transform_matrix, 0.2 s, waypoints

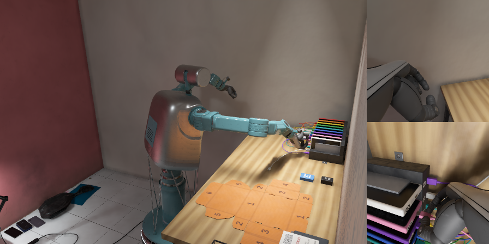R 734 -364 82, 100 4 -3, -3 1 -100, 2, tips 18 34 106, 18 58 108, 7 45 65. L 536 126 249, 47 -39 -79, -64 -76 0, 6, tips 18 -32 107, 18 -62 108, 6 -43 74. Base. Camera -481 -1618 804, 32 89 -34, 93 -35 -5
right matrix: 0.037 -0.028 0.999 0.734 -0.999 0.010 0.037 -0.364 -0.011 -1.000 -0.028 0.082; gripper: 0.002; thumb: 0.018 0.034 0.106; index: 0.018 0.058 0.108; middle: 0.007 0.045 0.065
left matrix: 0.600 -0.644 0.474 0.536 -0.509 -0.765 -0.395 0.126 0.617 -0.005 -0.787 0.249; gripper: 0.006; thumb: 0.018 -0.032 0.107; index: 0.018 -0.062 0.108; middle: 0.006 -0.043 0.074
base: 0.000 0.000 0.000

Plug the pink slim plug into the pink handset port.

right matrix: 0.036 -0.029 0.999 0.736 -0.999 0.010 0.037 -0.367 -0.011 -1.000 -0.028 0.082; gripper: 0.000; thumb: 0.018 0.038 0.105; index: 0.019 0.054 0.106
left matrix: 0.600 -0.644 0.474 0.535 -0.509 -0.765 -0.395 0.126 0.617 -0.005 -0.787 0.249; gripper: 0.005; thumb: 0.018 -0.032 0.106; middle: 0.006 -0.044 0.075
